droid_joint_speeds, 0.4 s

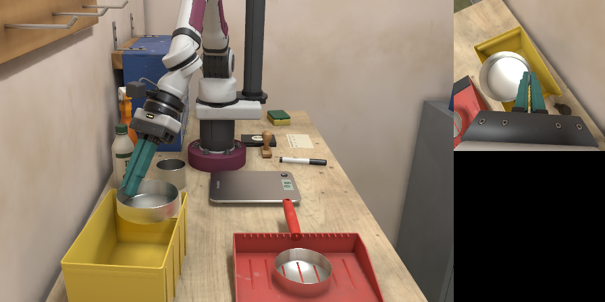R joints 9 30 103 -56 26 -115, 505 -154 169, 45 -37 -81, -63 -78 0, 4. Camera 1179 -5 514, -93 3 -38, 2 100 1

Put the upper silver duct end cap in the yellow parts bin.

[0.07, 0.02, -0.04, 0.04, 0.01, -0.04, 1.00]
